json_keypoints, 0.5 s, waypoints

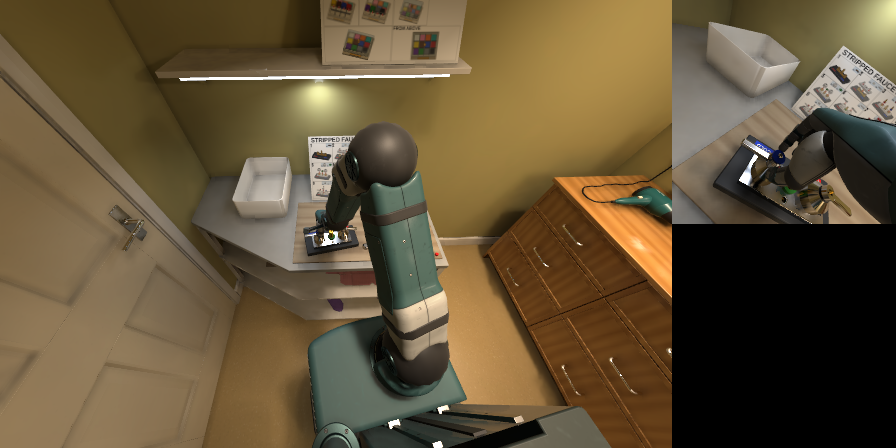R 544 112 109, 1 17 -99, 100 -4 0, 16, tips 15 25 124, 15 69 126, 7 43 74. Base. Head -12 52. Camera 14 157 821, 61 -13 -78, -21 -98 0
{"arm": {"points": [543.1, 91.3, 227.6, 525.9, 112.3, 109.3, 562.1, 110.8, 109.4], "thumb": [14.9, 24.8, 124.4], "index": [15.0, 69.0, 125.9], "middle": [6.6, 43.0, 73.9]}, "base": [0.0, 0.0, 0.000], "head": [-0.211, 0.900]}

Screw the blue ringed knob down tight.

{"arm": {"points": [533.4, 132.1, 227.2, 526.8, 106.2, 108.9, 559.3, 121.6, 109.1], "thumb": [15.1, 24.7, 124.4], "index": [15.4, 68.3, 125.3], "middle": [6.5, 43.2, 74.1]}}
